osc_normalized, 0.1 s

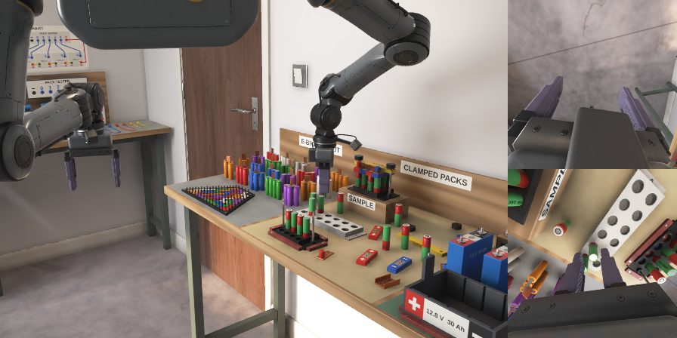R 354 -432 97, 0 0 -100, -93 36 0, 29. L 261 187 184, 0 0 -100, 0 -100 0, 94. Base. Camera -907 2 523, 95 -17 -27, -18 -98 -2

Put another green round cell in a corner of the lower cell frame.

[-0.001, 0.000, -0.026, 0.000, 0.000, 0.000, 0.39, 0.000, 0.000, 0.000, 0.000, 0.000, 0.000, -1.00, 0.000, 0.000, 0.000]
